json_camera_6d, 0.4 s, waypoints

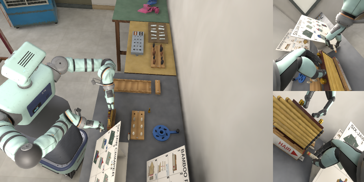R -209 222 1064, 32 56 77, 94 -8 -33, 7, tips 12 29 104, 17 48 105, 3 48 105. L -155 86 1061, -7 58 81, -31 -79 53, 21, tips 13 -23 105, 18 -56 105, 4 -56 105. Base. Camera 1063, 5 -62 -78
{"right": {"position": [-0.209, 0.222, 1.064], "rotation": [0.119, -0.825, 0.552, 0.941, -0.083, -0.328], "gripper": 0.007, "thumb": [0.012, 0.029, 0.104], "index": [0.017, 0.048, 0.105], "middle": [0.003, 0.048, 0.105]}, "left": {"position": [-0.155, 0.086, 1.061], "rotation": [-0.949, 0.217, -0.230, -0.309, -0.786, 0.535], "gripper": 0.021, "thumb": [0.013, -0.023, 0.105], "index": [0.018, -0.056, 0.105], "middle": [0.004, -0.056, 0.105]}, "base": [0.000, 0.000, 0.000]}

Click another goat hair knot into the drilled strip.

{"right": {"position": [-0.192, 0.232, 1.062], "rotation": [0.005, -0.836, 0.549, 0.835, -0.299, -0.462], "gripper": 0.000, "thumb": [0.014, 0.041, 0.100], "index": [0.017, 0.039, 0.102], "middle": [0.004, 0.045, 0.103]}, "left": {"position": [-0.155, 0.091, 1.067], "rotation": [-0.949, 0.217, -0.230, -0.308, -0.794, 0.523], "gripper": 0.028, "thumb": [0.013, -0.022, 0.105], "index": [0.019, -0.069, 0.107], "middle": [0.004, -0.056, 0.105]}, "base": [0.000, 0.000, 0.000]}
